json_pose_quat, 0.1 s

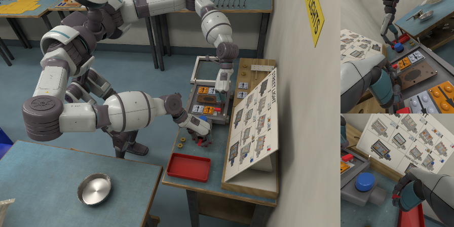R 752 -265 876, 0 -1 -100, 100 4 0, 8, tips 22 44 153, 34 72 155, 9 73 154. L 767 25 870, 1 -2 -100, -20 98 -2, 10, tips 24 -36 133, 26 -79 135, 9 -54 92. Base. Camera 995 -906 1769, -35 61 -71, 91 39 -12
{"right": {"position": [0.752, -0.265, 0.876], "rotation": [0.000, 0.692, 0.722, -0.003], "gripper": 0.008, "thumb": [0.022, 0.044, 0.153], "index": [0.034, 0.072, 0.155], "middle": [0.009, 0.073, 0.154]}, "left": {"position": [0.767, 0.025, 0.870], "rotation": [0.003, -0.101, 0.995, -0.012], "gripper": 0.010, "thumb": [0.024, -0.036, 0.133], "index": [0.026, -0.079, 0.135], "middle": [0.009, -0.054, 0.092]}, "base": [0.000, 0.000, 0.000]}

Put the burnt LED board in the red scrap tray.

{"right": {"gripper": 0.000, "thumb": [0.027, 0.070, 0.143], "index": [0.031, 0.057, 0.149], "middle": [0.008, 0.061, 0.149]}, "left": {"position": [0.767, 0.025, 0.887], "gripper": 0.018, "thumb": [0.024, -0.029, 0.133], "index": [0.025, -0.086, 0.135]}}
